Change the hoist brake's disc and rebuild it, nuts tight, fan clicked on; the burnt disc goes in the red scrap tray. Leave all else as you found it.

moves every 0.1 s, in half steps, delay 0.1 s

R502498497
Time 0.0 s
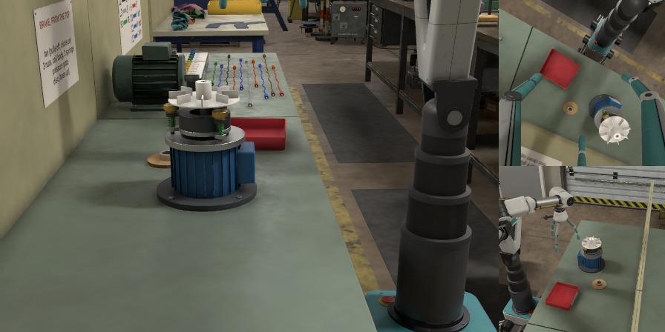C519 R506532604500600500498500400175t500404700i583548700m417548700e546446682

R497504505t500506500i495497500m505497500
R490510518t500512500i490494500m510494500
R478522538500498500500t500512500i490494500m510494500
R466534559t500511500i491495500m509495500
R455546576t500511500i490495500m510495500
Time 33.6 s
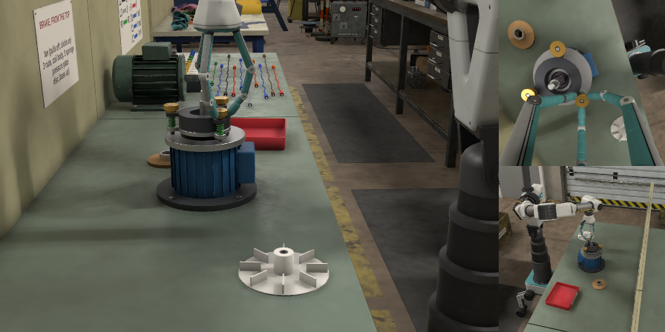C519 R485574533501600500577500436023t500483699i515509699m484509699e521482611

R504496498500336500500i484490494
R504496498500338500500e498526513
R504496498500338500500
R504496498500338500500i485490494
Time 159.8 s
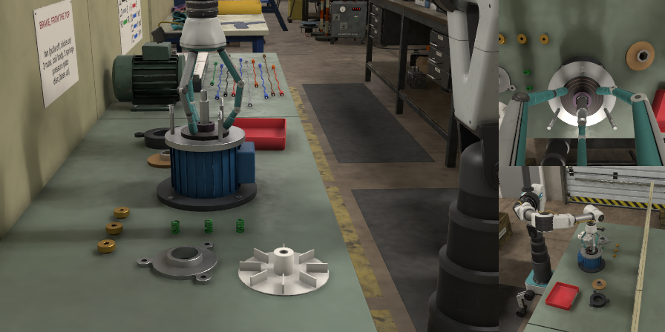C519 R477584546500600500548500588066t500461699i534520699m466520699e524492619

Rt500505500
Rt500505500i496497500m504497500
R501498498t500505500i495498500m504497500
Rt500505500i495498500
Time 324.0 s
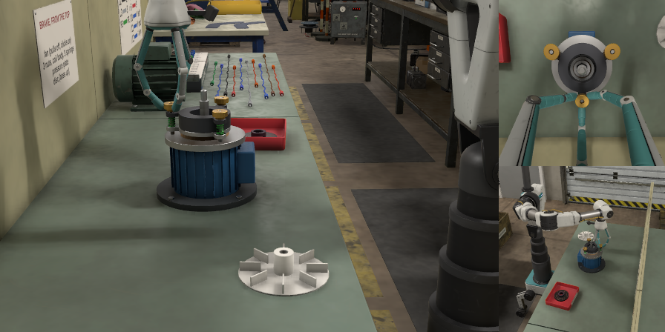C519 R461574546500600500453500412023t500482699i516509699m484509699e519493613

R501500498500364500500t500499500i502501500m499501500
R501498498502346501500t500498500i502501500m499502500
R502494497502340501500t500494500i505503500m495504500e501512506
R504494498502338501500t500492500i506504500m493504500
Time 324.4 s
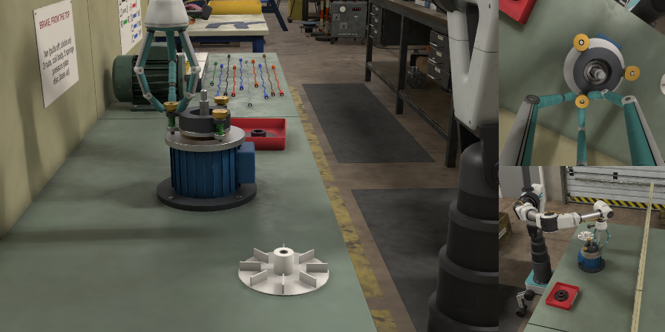C519 R461575546500600500522500403029t500480699i519510699m482510699e518496614

R502494497500338500500
R502496497501338498500
R501496498502338501500e499510502
R502496497502336501500
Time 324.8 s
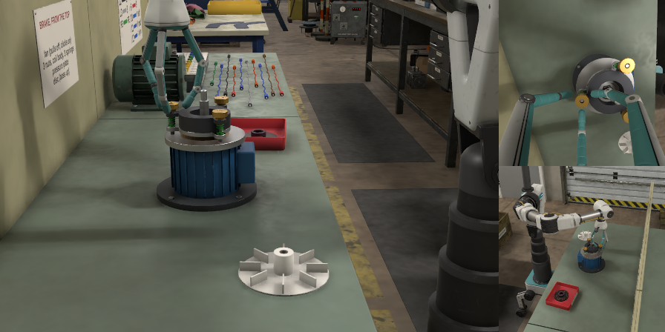C519 R461574546500600500590500456043t500472699i524514699m476514699e518498614

R504496498500336500500t500499500
R504498498500336500500t500499501
R501498498500338500500
R501498498500338500500e499510504
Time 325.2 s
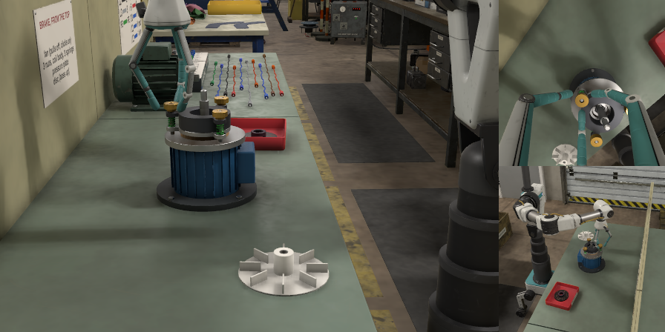C519 R461574546500600500590500544044t500471700i524514699m476514699e518499615

R504498498502338501500
R502498497502336501500
R504498498500336500500
R504498498500336500500m499502501e499510502
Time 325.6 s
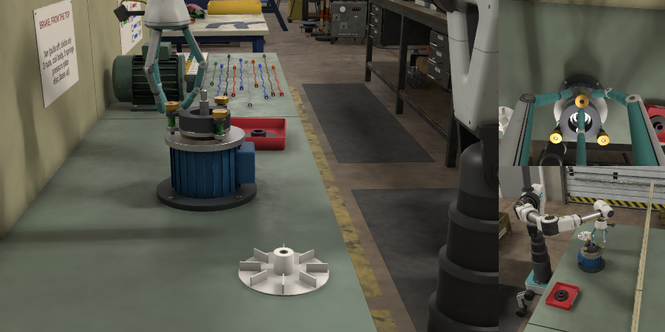C519 R461574546500600500522500598043t500471700i524514699m476513699e517501615

R501496498500338500500
R501496498500338500500
R501498498500338500500
R501498498500336500500m500499500
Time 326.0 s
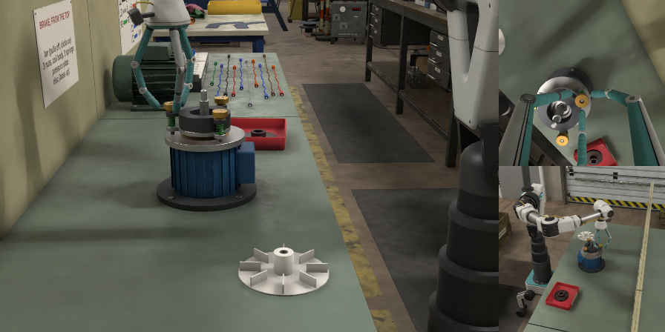C519 R461574546500600500438500578044t500471700i524514699m475515700e517502615

R501498498500336500500e502506504
R502496497500346500500
R504498498502388501500
R502498497502436501500
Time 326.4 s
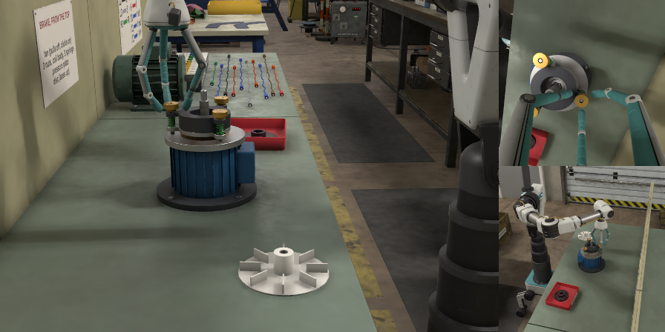C519 R461574546500600500400500502044t500471700i524514699m475514700e517503615

hold
R502498497500490500500
hold
hold
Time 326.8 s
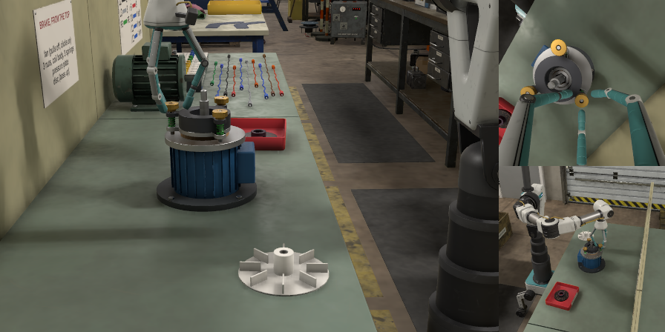C519 R461574546500600500401500483044t500471700i524514699m475514700e517503615

hold
Rt500506500i497498501m505497500
hold
Rt500506500i496498501m505498500
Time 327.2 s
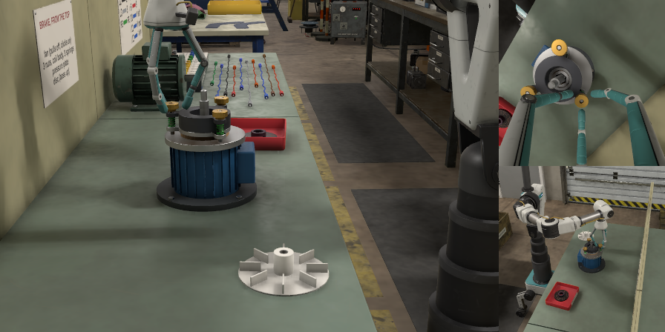C519 R461574546500600500401500483036t500476700i522513700m479512700e517503615

Rt500506500i495497500m505497500
Rt500506500i495497500m505497500
R503496500500510500500t500506500i495497500m505497500
R501498498500550500500t500501500i495497500m501500500
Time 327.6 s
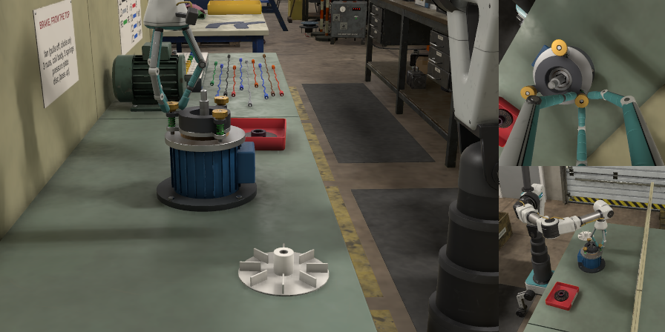C519 R461574546500600500401500484025t500482700i517510700m484509700e517503615

R501498498500598500500t500503499i498499499m502499499
R501498498500636500500t500508497i492496497m508494497
R502498497500654500500t500513496i487493495m513491495e503492502
R502498497500660500500t500513496i485493495m514491495
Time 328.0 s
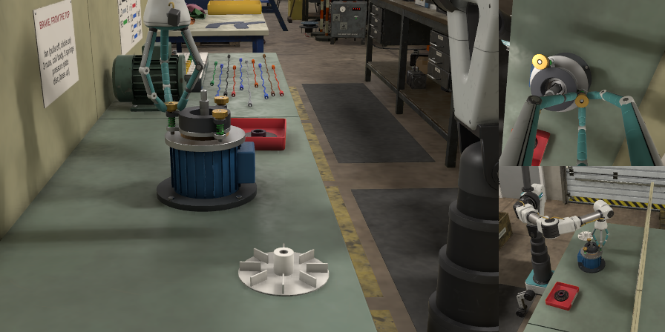C519 R461574546500600500410500544023t500483700i516509700m485509700e517503615

R501496498500662500500t500514495i484492494m515490494
R501496498500662500500t500515495i483491493m517489493
R501496498500664500500t500515495i482490493m518488493e502492501
R501496498502664501500
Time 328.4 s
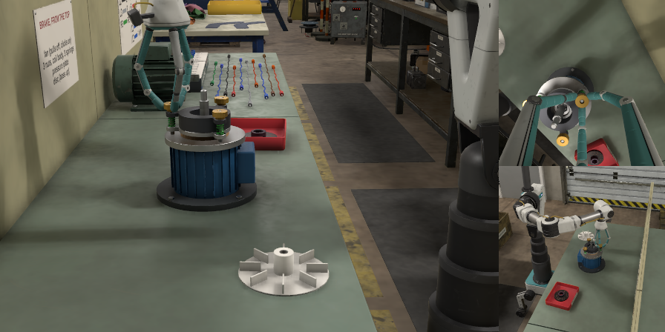C519 R461574546500600500478500598022t500483699i515509699m485509699e517502615

R503496500502664501500
R503496500500662500500
R503496500499662502500
R503496500499662502500
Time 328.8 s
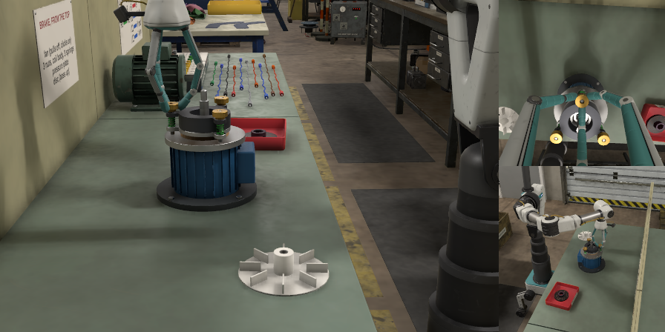C519 R461574546500600500563500578022t500483699i515509699m485509700e518500615

R504496498500664500500e504484498
R502496497500664500500
R502496497500664500500
R502496497500662500500
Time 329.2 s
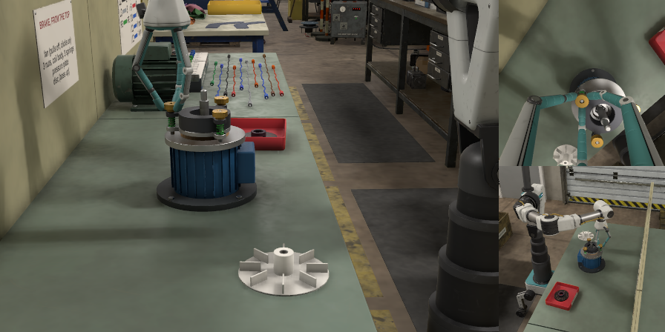C519 R461574546500600500600500499022t500483699i515509699m485509700e518498614

R504498498500662500500e503488500
R502496497500662500500m517487493
R502496497500664500500
R502496497500664500500
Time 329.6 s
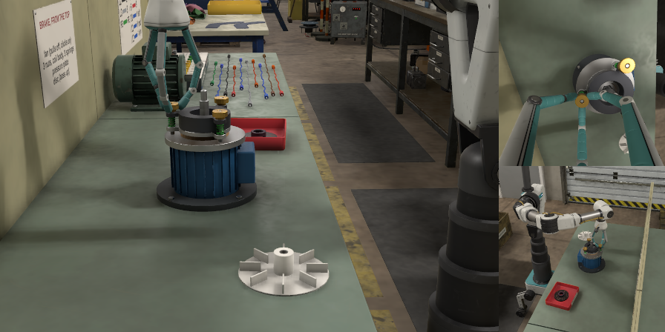C519 R461575546500600500562500421022t500483699i515509699m485509699e518496614

R502498497500664500500
R502498497500664500500e503488500
R502496497500654500500
R501496498500614500500
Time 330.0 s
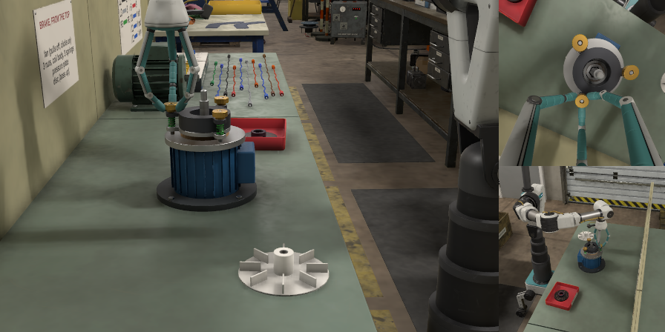C519 R461575546500600500477500403022t500483699i515509699m485509699e518494614

hold
hold
hold
hold
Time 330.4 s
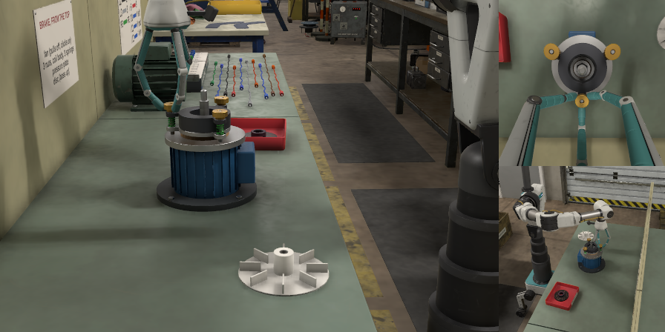C519 R461575546500600500451500413022t500483699i515509699m485509699e518493613

hold
Rt500508498i491495497m509494497
R502496497500492500500t500501500i499500500m500500501
R502496497500450500500t500499500i501500500m499500500
R502498497500402500500t500499500i501501500m499501500
R501498498500364500500t500498499i502501499m499501499e501512506
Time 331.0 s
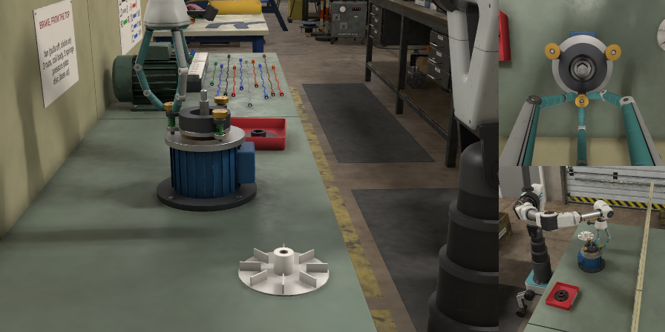C519 R461574546500600500463500407025t500481700i516510700m483509700e518494614

R503498500502346501500i502501500m498502500
R501498498502340501500t500492500i507503500m493504500
R504498498502338501500t500492500i507504500m493504500
R502498497500338500500i505503500e499516504
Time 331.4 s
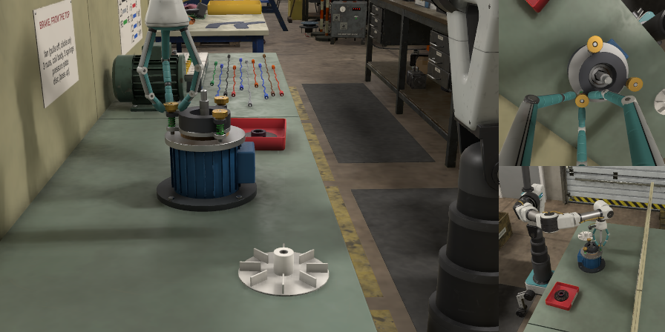C519 R461574546500600500544500410037t500475700i521512700m478512700e518496614

R504498498500338500500
R501496498500338500500
R503498500500338500500
R501498498502336501500e501512506
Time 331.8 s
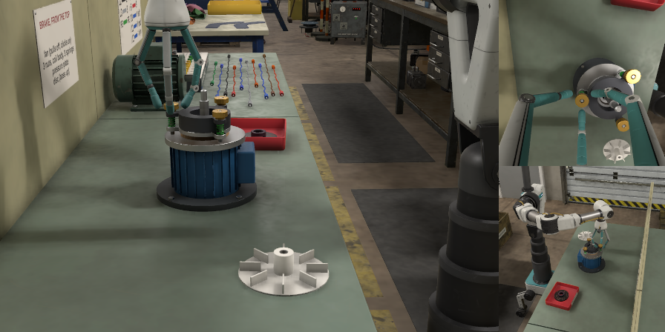C519 R461574546500600500597500477044t500472699i524514700m475514700e518498614

R502498497502336501500
R502496497502336501500
R502498497500338500500
R503498500500338500500e499508504
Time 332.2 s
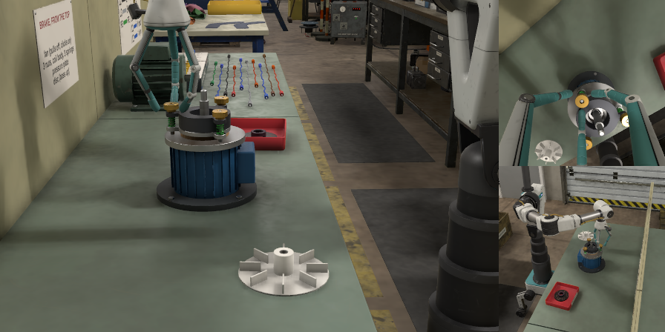C519 R461574546499600500578500563044t500472699i524514700m475514700e518500614

R503498500500338500500
R504496498502336501500
R504496498500336500500
R502498497500336500500
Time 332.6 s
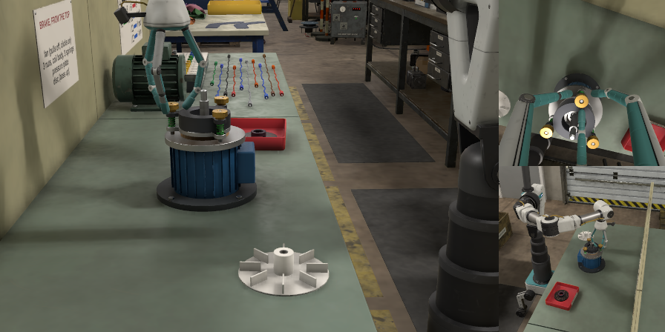C519 R461574546500600500500500600043t500472699i524514700m476514700e518501615

R501498498500338500500e499512502
R501498498500338500500
R501498498502338501500
R502498497502336501500e500510503
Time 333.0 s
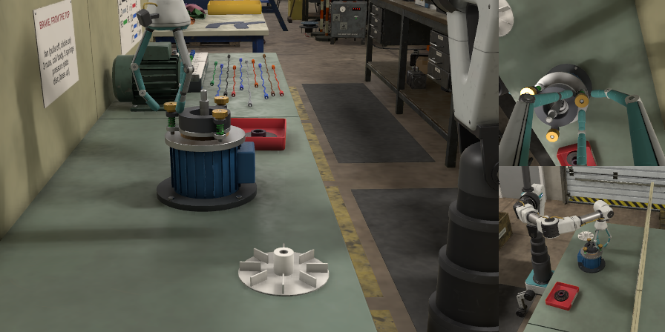C519 R461574546500600500422500562043t500472699i524514700m476514700e517503615

R502498497500344500500
R502496497500386500500
hold
hold
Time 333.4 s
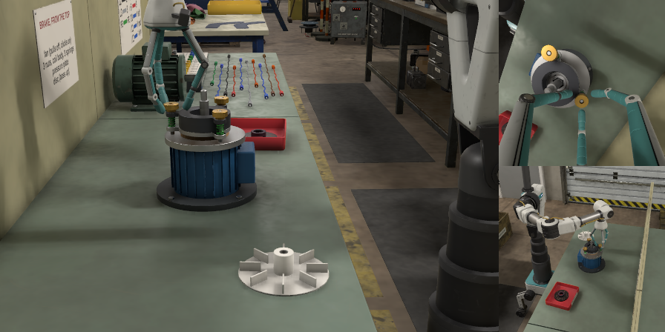C519 R461574546500600500400500490043t500472699i524514700m476514700e517504615

hold
hold
hold
Rt500504500i496497500m505497500
hold
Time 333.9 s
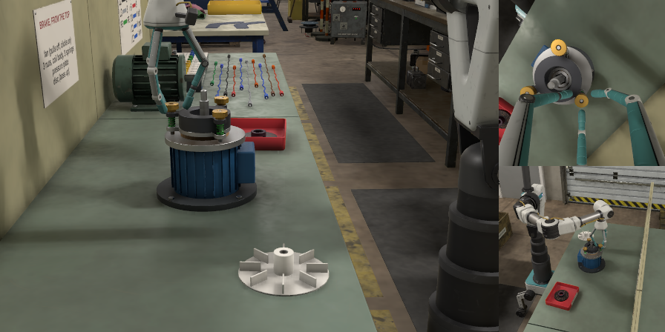C519 R461574546500600500401500484043t500472699i524514700m476514700e517504615

Rt500504500i496497500m505497500
Rt500504500i496498500m505497500
Rt500504500i496498500m505498500
R503498500500508500500t500504500i496498500m505498500
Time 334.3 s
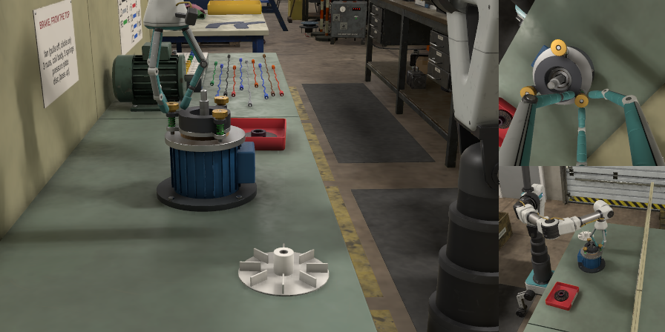C519 R461574546500600500401500484029t500478699i518510699m483510700e517504615

R503498500500550500500t500504500i496498500m501500500
R504498498500598500500t500504500i496498500e503492502
R502498497500636500500t500502499i496498498m505496498
R502498497500652500500t500506498i489495496m512492496
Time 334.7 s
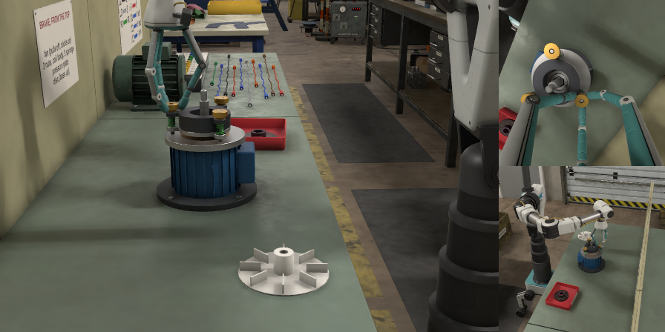C519 R461574546500600500401500515025t500481700i516509700m484510700e517503615

R501498498500660500500t500509497i486493495m515490495
R502498497500662500500t500510497i484492495m516490494e503492502
R502498497500662500500t500512496i483491494m517489493
R502498497500662500500i482491493m518489493
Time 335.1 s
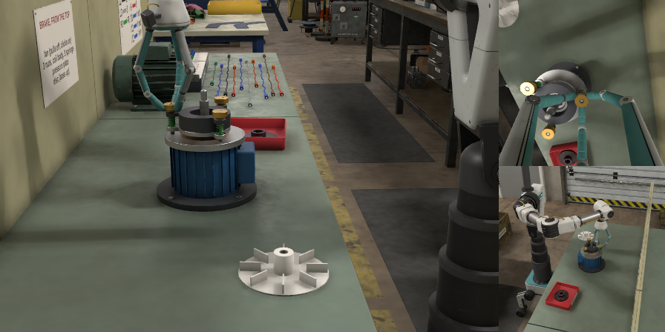C519 R461575546500600500448500585022t500482699i515508699m485509699e517502615

R502498497500662500500
R502498497500664500500e502492501
R502498497500664500500
R502496497500664500500
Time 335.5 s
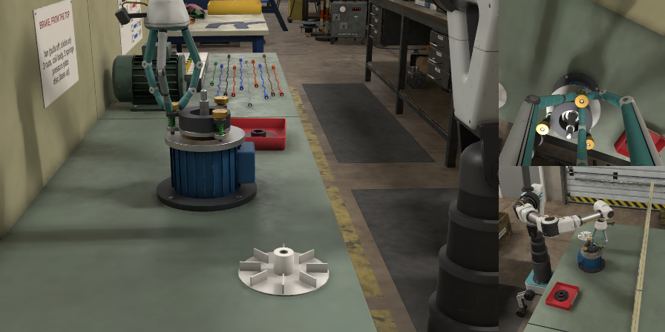C519 R461575546500600500534500594022t500482699i515508699m486509699e517500614

R501496498500662500500
R501498498500662500500e504488501
R501498498502662501500
R502498497502664501500
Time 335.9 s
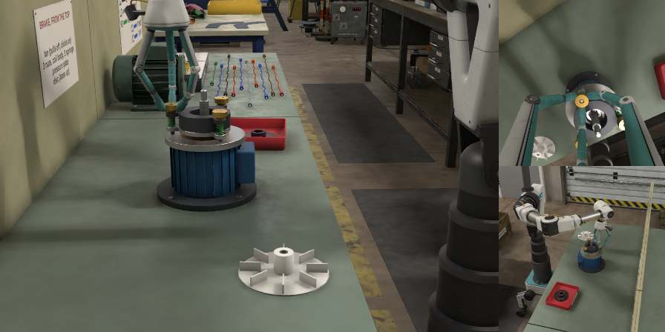C519 R461575546500600500595500532022t500482698i515508699m486509699e518499614

R501498498500664500500
R501498498499664502500
R501498498500664500500e505490503
R501498498500664500500
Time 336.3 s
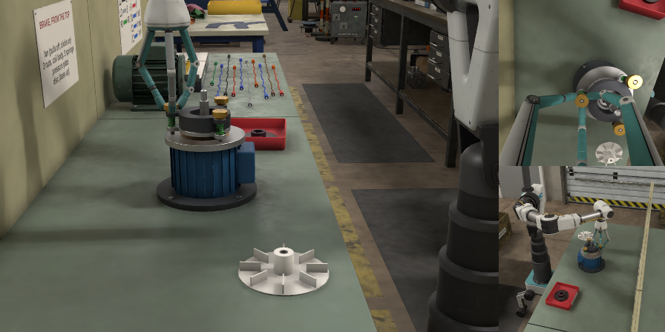C519 R461575546500600500584500446022t500482698i515508699m486509699e518497614

R501498498500662500500
R501498498500662500500
R501498498500662500500i482492494e503488500
R501498498500656500500
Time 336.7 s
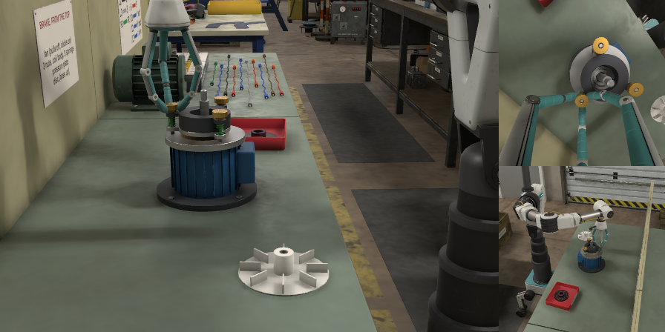C519 R461575546500600500510500401022t500482698i515508699m486509699e518495614

R501496498500614500500
R503498500500566500500
hold
hold
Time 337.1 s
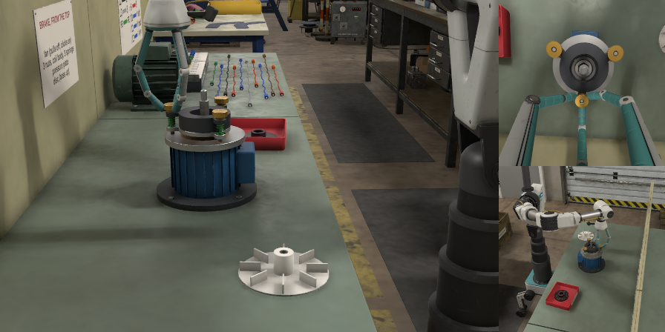C519 R461575546500600500453500412022t500482698i515509699m486509699e518494614

hold
Ri481492493
hold
Rt500506499i490496497m509494497
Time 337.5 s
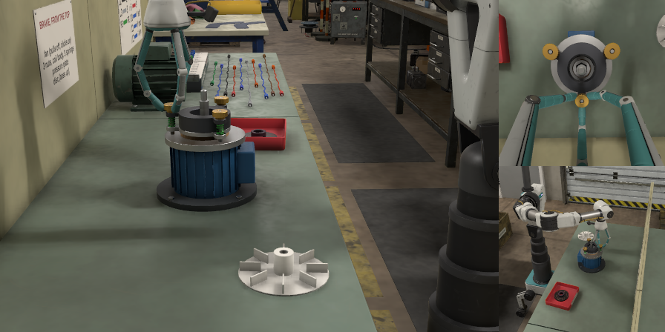C519 R461575546500600500451500413022t500483698i515509699m486509699e519494614

Rt500499500i500499500m501500500
R502498497500472500500i501500500m499500500
R502498497500426500500t500498500i501501500m499501500
R502498497502382501500t500498500i502501500m499501500e497512500
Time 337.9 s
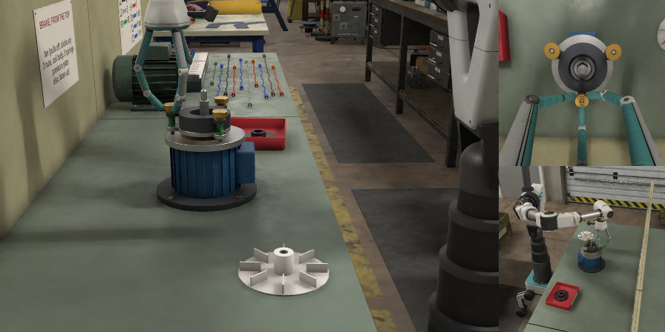C519 R461575546500600500463500407026t500480699i517510700m483510700e518494614

R501496498502356501500t500498500i502501500m498502500
R504496498502344501500t500492500i507504500m492504500
R504496498500340500500e501512506
R502498497500340500500
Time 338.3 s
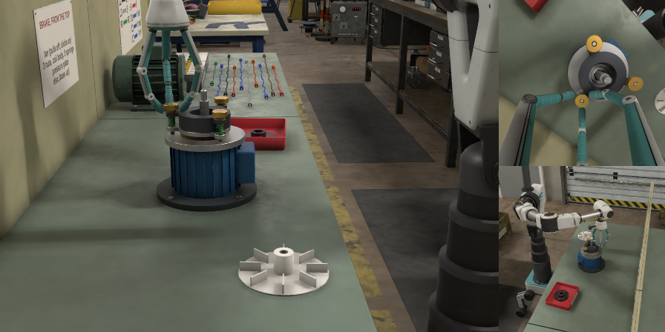C519 R461575546500600500542500409041t500473699i522514700m477514700e518496614

R501498498500340500500t500499501
R502498497502338501500i503500500
R503498500502338501500
R502498497502338501500e500510503
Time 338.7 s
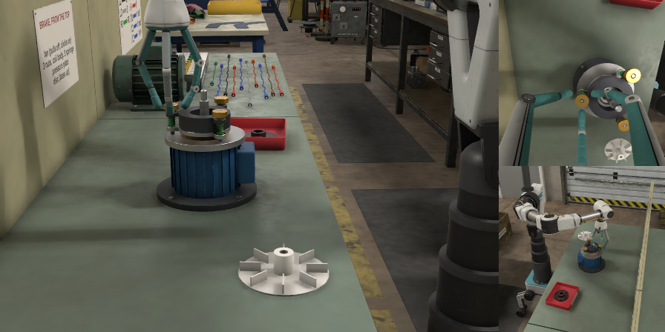C519 R461575546500600500597500476044t500472700i524514699m475514700e518498614

R501498498500340500500
R501496498500340500500
R501496498500340500500
R504496498502340501500
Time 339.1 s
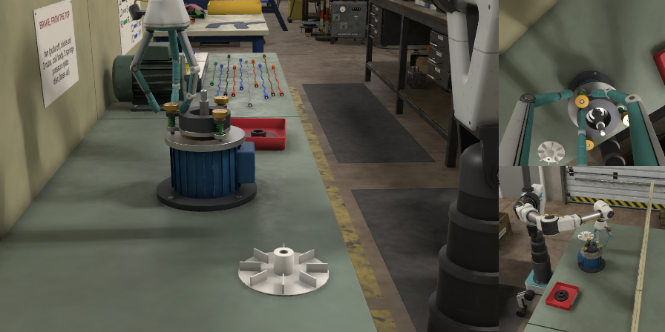C519 R461575546500600500580500560044t500472700i525514699m475514700e518500615

R504498498502338501500e499510502
R502498497500338500500
R504498498500338500500m499504500
R503498500500340500500
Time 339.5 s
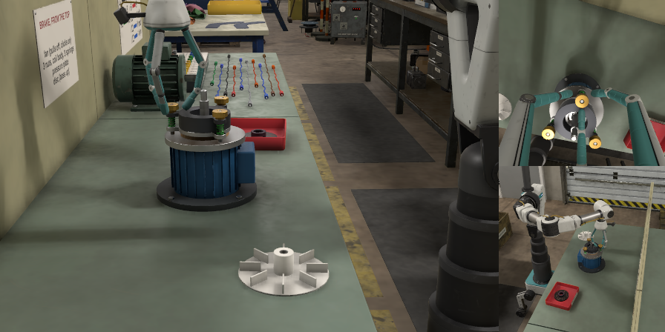C519 R461575546500600500504500600044t500472700i525514699m476514700e517501615

R503498500500340500500e500508503
R501498498500340500500
R502498497500338500500
R502498497502338501500
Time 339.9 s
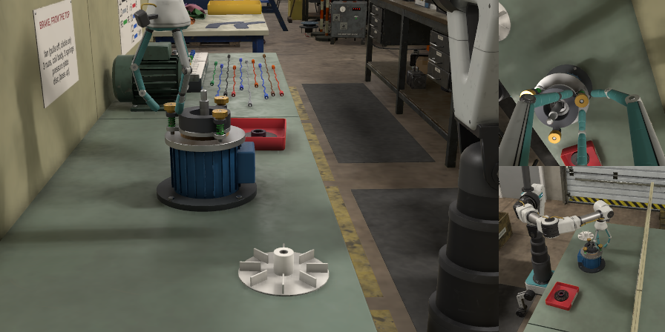C519 R461575546500600500425500567044t500472700i525514699m476515700e517503615

R502498497502338501500e500510503
R502496497500366500500
R501498498500414500500
R501498498500458500500
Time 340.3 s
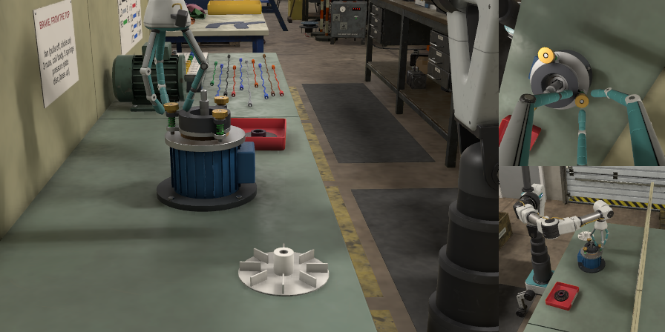C519 R461575546500600500400500497044t500472700i525514699m476515700e517504615

hold
hold
hold
hold
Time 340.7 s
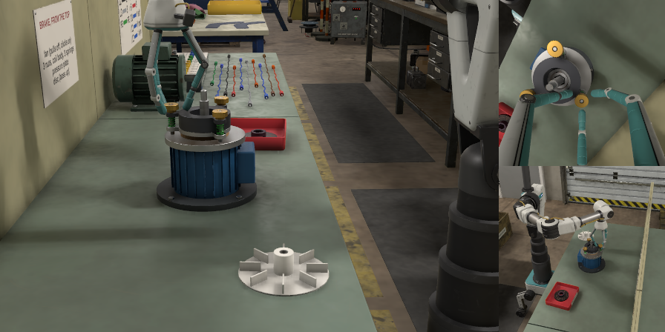C519 R461575546500600500400500490044t500472700i525514699m476515700e517504615

Rt500504500i498499500m503498500
Rt500506500i496498500m504497500
Rt500506500i496498500m504497500
Rt500506500i496498500m504497500
Rt500506500i496498500m505497500
